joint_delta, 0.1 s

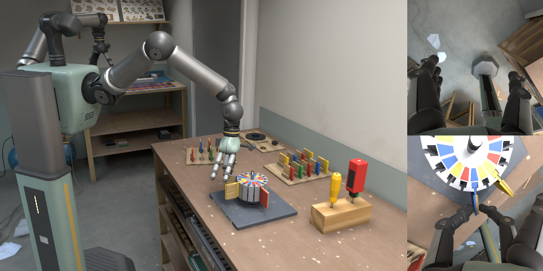R joints 21 129 -80 91 -47 32 -112, 59 -762 113, -17 -1 -99, -99 -1 17, 6, tips 0 -11 146, 23 104 128, 0 13 147, -23 104 128. L joints 141 12 -144 64 -84 60 -149, 606 238 375, 0 0 -100, 0 -100 0, 126, tips 0 76 145, 23 -74 147, 0 -74 147, -23 -74 147. Torso joints 731. Base. Camera -987 -1121 678, 86 38 -35, 40 -92 -1

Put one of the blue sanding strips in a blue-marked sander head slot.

R493517514507489513503501t500499499i500500500m500502500r500500500 L500501500500500500500500 B500500500
